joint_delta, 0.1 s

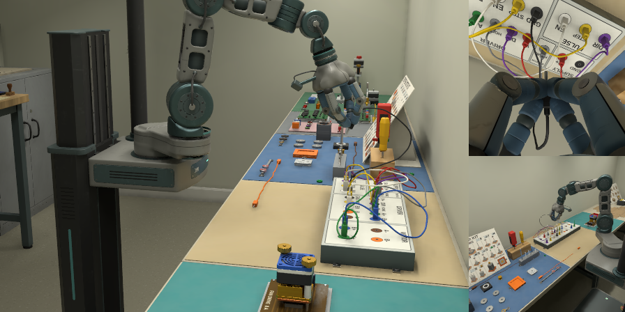R joints 41 -64 0 111 11 48 -56, 578 3 238, 37 2 -93, 33 93 15, 6, tips 0 -8 157, 9 0 158, 0 17 156, -18 0 156. Torso joints 556. Base. Camera 618 -1551 525, -21 95 -24, 98 22 1

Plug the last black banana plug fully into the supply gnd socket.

R453500539489519444581494t500518489i470500479m501473483r526501484 B500500500
